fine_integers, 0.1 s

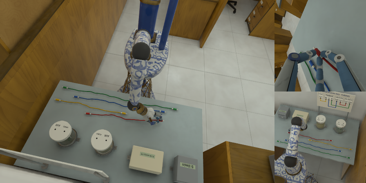R 501 216 53, -5 72 -69, 7 -69 -72, 12, tips 0 -21 146, 10 4 147, -9 3 146. Base. Camera 951 82 1102, -52 -4 -85, -19 98 7
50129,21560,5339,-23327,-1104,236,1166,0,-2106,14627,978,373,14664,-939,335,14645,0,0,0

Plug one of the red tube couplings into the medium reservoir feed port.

50261,21271,5606,-23391,-1235,217,0,0,-2092,14662,-31,312,14237,63,273,14216,-22,14,-1
